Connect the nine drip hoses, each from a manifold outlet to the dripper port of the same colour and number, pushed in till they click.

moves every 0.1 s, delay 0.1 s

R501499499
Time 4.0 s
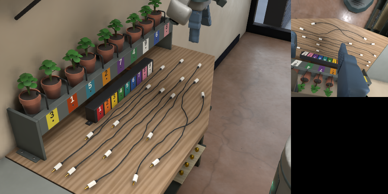C536 R542630510500600500451500413090e602531445

B503497500
B511488500
B523476500
B533466500
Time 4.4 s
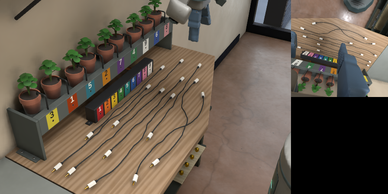C536 R542630512500600501451501413090e601531447

R500500503 B539459500
B541457501
B540459501
B534465500
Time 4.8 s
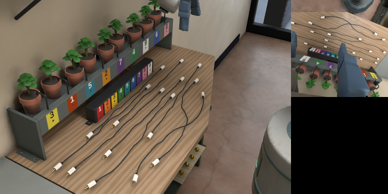C536 R536630533500600500451500413090e596532467

B525474500
B513486500
hold
B500500500
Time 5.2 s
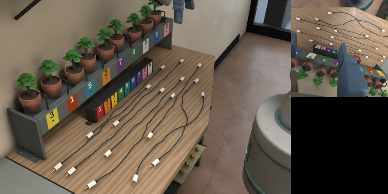C536 R532630548500600500451500413090e592531481

B501499500
B502498500
B503497500
B504496500
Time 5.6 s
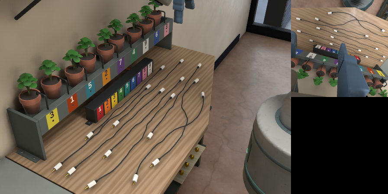C536 R532630548500600500451500413090e592531482

B505495500
B505495500
B506494500
B506493500
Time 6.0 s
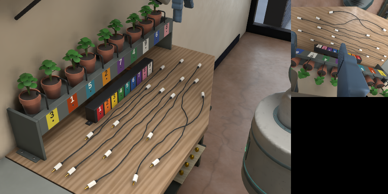C536 R531630551500600500451500413090e591531485

B507493500
B507493500
B508492500
B508492500
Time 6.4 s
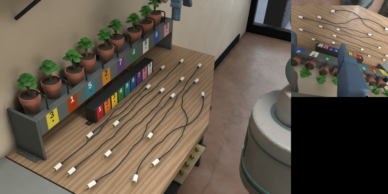C536 R530630555500600500451500413090e590531489

B508492500
B508492500
B508491500
B508491500
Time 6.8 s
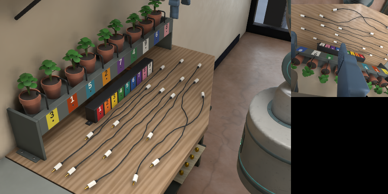C536 R529630559500600500451500413090e589531493

B508492500
B507492500
B507492500
B507493500
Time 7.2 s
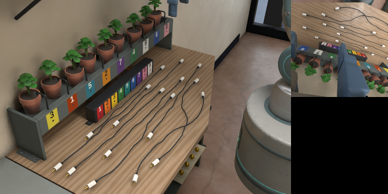C536 R528630564500600500451500413090e588531497

R501499499 B507493500
B506494500
B506494500
B505495500
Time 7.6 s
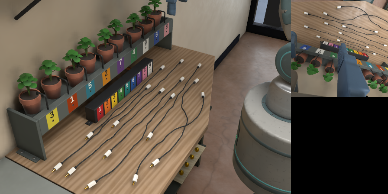C536 R527630567500600500451500413090e587531501

B504495500
B503496500
B503497500
B503498500
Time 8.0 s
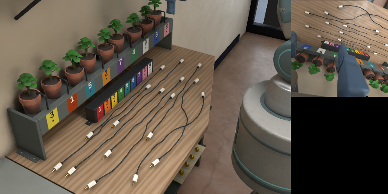C536 R526630570500600500451500413090e586531504

hold
hold
B500499500
B501499500
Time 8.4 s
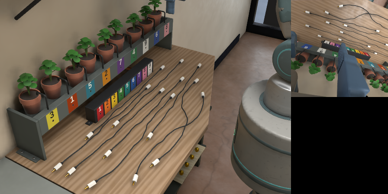C536 R526630570500600500451500413090e586531505

B502498500
B502498500
B503497501
B503496500
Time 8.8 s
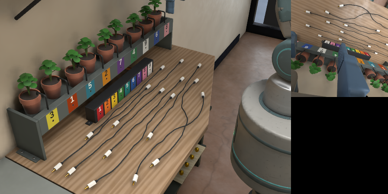C536 R526630571500600500451500413090e586531506

B504496500
B504496500
B504497500
B503497500
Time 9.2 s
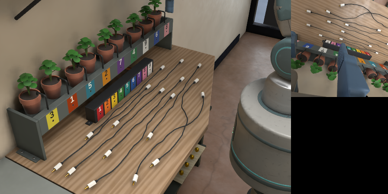C536 R525630573500600500451500413090e585531507

B503497500
B502497500
B502498500
hold
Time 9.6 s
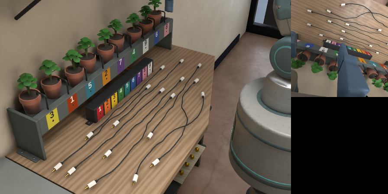C536 R525630574500600500451500413090e585531509

hold
hold
R500499500 B497503500
B493508500
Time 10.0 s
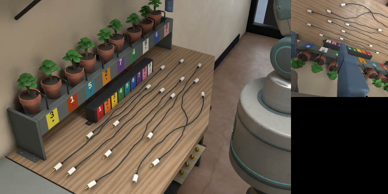C536 R525630575500600500451500413090e584532510

B493508500
hold
hold
hold
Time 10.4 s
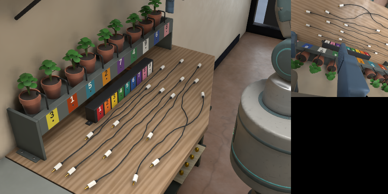C536 R525630571500600501451500413090e585531506

hold
hold
hold
hold
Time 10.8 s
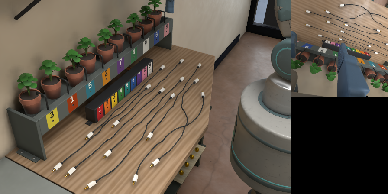C536 R525630572500600500451500413090e585531506

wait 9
Re499504500
R501498499e500507500
Re501509499
Re501510499
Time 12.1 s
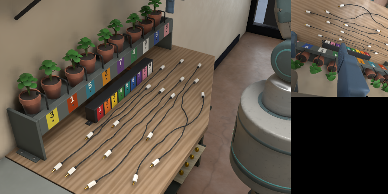C536 R526630572500600500451500413090e586532506

Re501512499
R500498498e501514498
Re501516498
Re501517498
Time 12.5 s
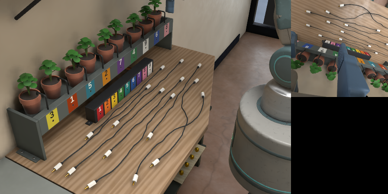C536 R525630572500600500451500413090e587537505

Re501519498
Re501520498
Re501521498
Re501521499
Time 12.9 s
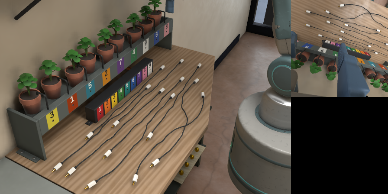C536 R525630572500600500451500413090e588544503

Re500522499
Re500522500
Re500522500
Re500522500
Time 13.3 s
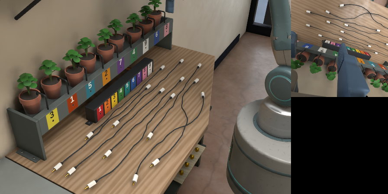C536 R525630572500600500451500413090e589552502

R501499499e499523501
Re499523501
Re499523501
R500499499e498523502
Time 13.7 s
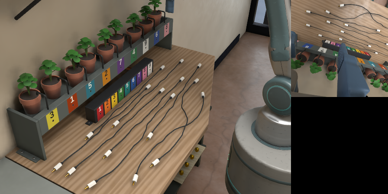C536 R526630572500600500451500413090e589561502

Re498523502
Re497523502
Re498523502
Re497524503
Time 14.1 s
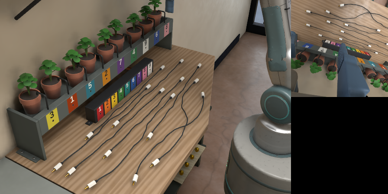C536 R525630572500600500451500413090e589569502

Re497522503
Re497517503
Re497513503
R501500499
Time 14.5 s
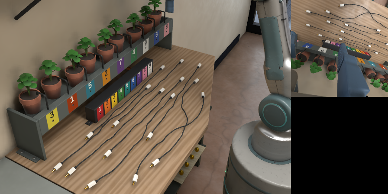C536 R525630572500600500451500413090e589578502

Re498509502
hold
hold
hold
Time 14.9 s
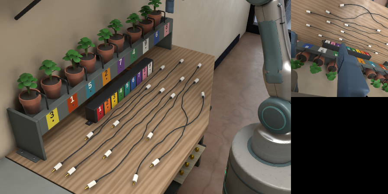C536 R525630572500600500451500413090e589581503

hold
R502507492500495500500
R503516485499490501500
R496528474498482501500
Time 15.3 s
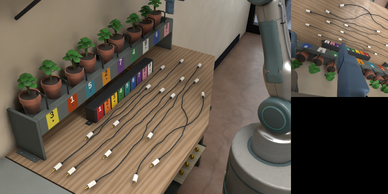C536 R526632571500600500455500411090e589580502

R486537467497477501460
R476544463497474501460
R472544463497474501460
R470543462497474501460
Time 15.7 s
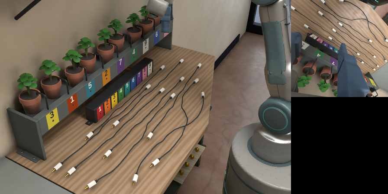C536 R519647558499600496485496401071e590579497

R469543463496475500466
R468543463496476500500
R467543464497476500500
R467543464497476500500
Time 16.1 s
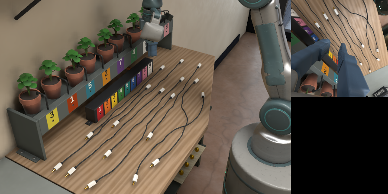C536 R508663545502600492516492402024e583581497

R468543465497476500500
R468543466497477499500
R467543466497476499500
R467543466497475499500
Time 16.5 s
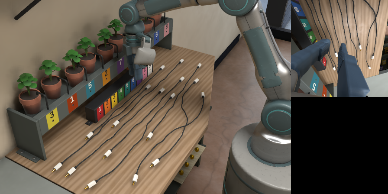C536 R493683530507599490551487415024e570586497

R469544466497475499500
R472543469497475499500
R476542472497475499500
R484534480498480499500
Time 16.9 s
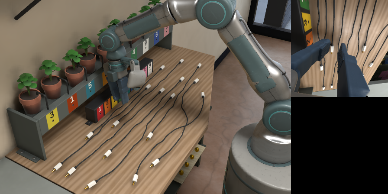C536 R480701517514598489577483438024e554596496

R493524488499487499500
R499511496500494500500
hold
R501499500
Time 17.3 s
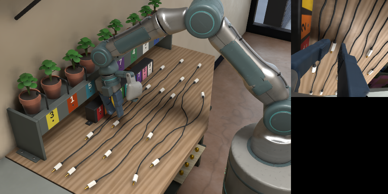C536 R477710512517598491586481452024e546602494

hold
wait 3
R502498501
hold
R502498500
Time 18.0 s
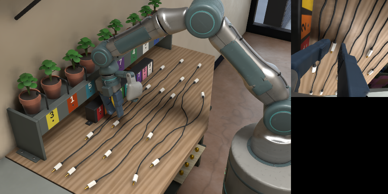C536 R477710512517598491586481452024e546602494

hold
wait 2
R499507501500502500496
R497516501500503500500
R498519500500503500500
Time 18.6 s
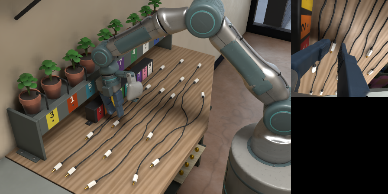C536 R477711512517598491585481451024e546602494

R501514499
R503510499
R503507499
R502505499
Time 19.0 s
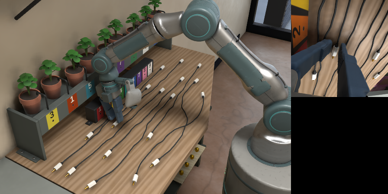C536 R476717512517598490584481449020e544605495

R502503499
hold
hold
R501499500500500500480
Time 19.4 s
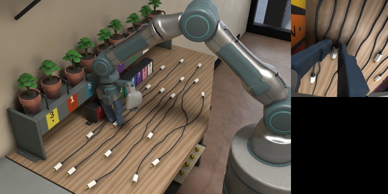C536 R477720512516598490584481449020e543605495

hold
hold
hold
hold
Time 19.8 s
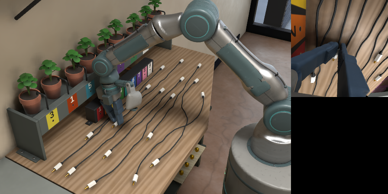C536 R477720512517598490584481449005e543606495

hold
R501499501500500500514
hold
hold
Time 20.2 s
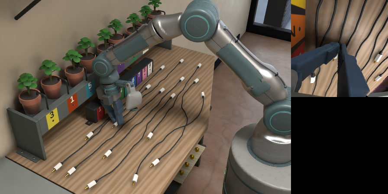C536 R477720512517598490584481449003e543606495

hold
hold
hold
R501494499
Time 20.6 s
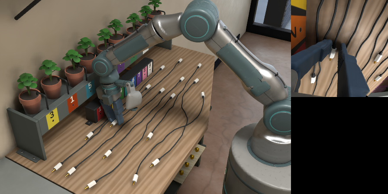C536 R477720512517598490584481449020e543606495

R500487500
R498480502
R498477503
R499481502
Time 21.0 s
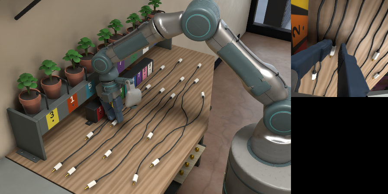C536 R476716512517598490584481449020e544604495

hold
hold
R500499500
hold
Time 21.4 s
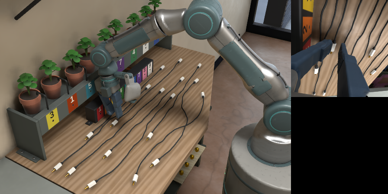C536 R476711513517598490584481449020e545603495

R500500500500500501500
R499505501501500503500
R498510502502501505500
R499513502502501504500
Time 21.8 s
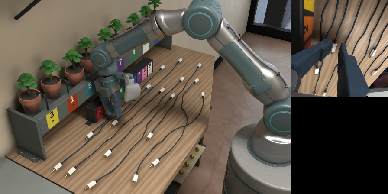C536 R475712513515598491584482449020e545603495

R501513500
R502511499
R503508499
R502505500
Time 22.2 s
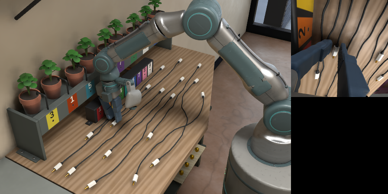C536 R475718513512599492584486448020e545604495

R502503500
R501501500
hold
R501499500500500500480
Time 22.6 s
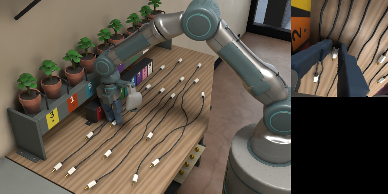C536 R475720513512599492584486448020e544604495

hold
hold
R501498500
hold
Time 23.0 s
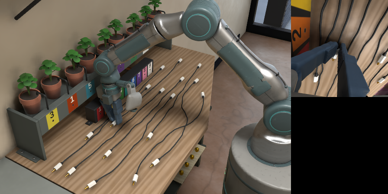C536 R475720513512599492584486448005e544604495

hold
hold
hold
hold
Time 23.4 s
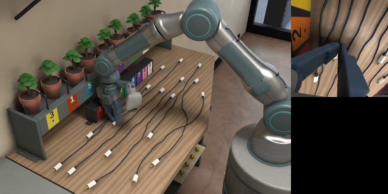C536 R475720513512599492584486448003e544604495

hold
hold
hold
hold
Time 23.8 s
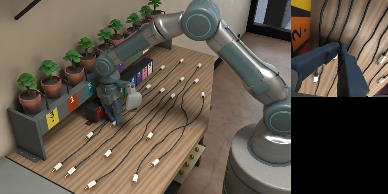C536 R475720513512599492584486448003e544604495

hold
R501499500500500501514
hold
hold
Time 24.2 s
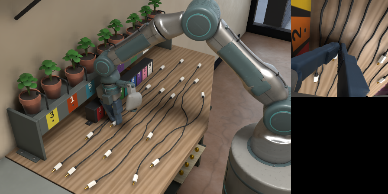C536 R475720513511599492584486448003e544604495

hold
hold
hold
hold
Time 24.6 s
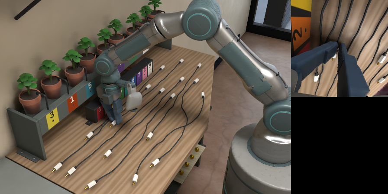C536 R475719513511599493584487448016e544604495

hold
R501498500
R501492500
R500484501
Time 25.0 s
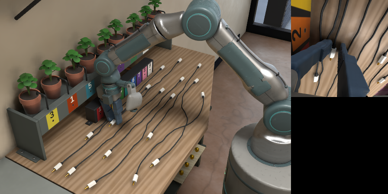C536 R475720513511599492584486448020e544604495

R499479501
R499478502
R499483501
hold
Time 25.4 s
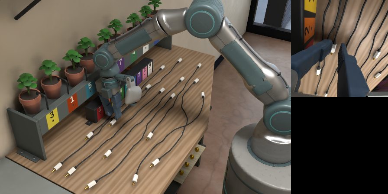C536 R474712513511599492584487448020e546602494

R501498500
hold
hold
R499508500500499500500
R497516500500498499500
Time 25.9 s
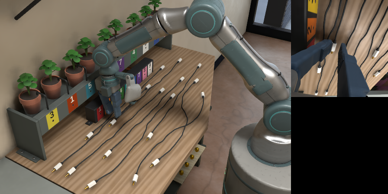C536 R474711513511599492584487448020e547602494

R497519499
R500514499
R503510499
R503507500500500501500
